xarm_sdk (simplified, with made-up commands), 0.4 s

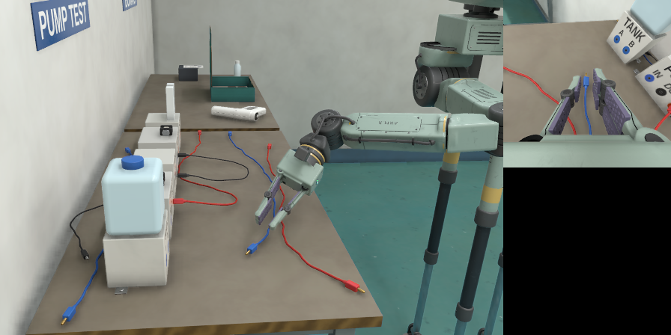R 675 402 65, 53 63 -57, 85 -43 31, 20. Base. Camera 700 1271 512, 1 -93 -36, -100 -2 2
arm.set_servo_cartesian([674.9, 402.1, 64.8, 151.7, -49.6, 85.5])
arm.set_gripper_position(142)
base.move(0.0, 0.0, 0.0)

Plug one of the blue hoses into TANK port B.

arm.set_servo_cartesian([688.4, 410.8, 36.5, 151.7, -49.6, 85.0])
base.move(0.1, 0.0, 0.0)
